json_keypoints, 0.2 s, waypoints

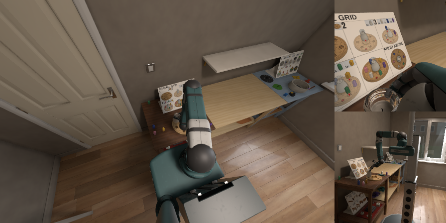R 521 -131 898, 57 31 -76, 49 -87 0, 42, tips 15 17 124, 20 75 125, 4 73 125. Base. Head -19 56. Camera 8 150 1830, 53 -18 -83, -32 -95 0
{"arm": {"points": [452.8, -168.9, 989.7, 505.6, -104.4, 898.1, 535.6, -158.1, 898.3], "thumb": [15.3, 17.4, 124.3], "index": [20.3, 74.7, 125.0], "middle": [3.7, 73.2, 124.9]}, "base": [0.0, 0.0, 0.000], "head": [-0.328, 0.977]}

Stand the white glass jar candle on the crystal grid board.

{"arm": {"points": [417.8, -198.7, 989.7, 479.6, -146.3, 898.1, 498.3, -189.1, 898.2], "thumb": [17.9, 37.3, 120.3], "index": [20.2, 61.5, 122.2], "middle": [3.9, 68.3, 123.8]}}
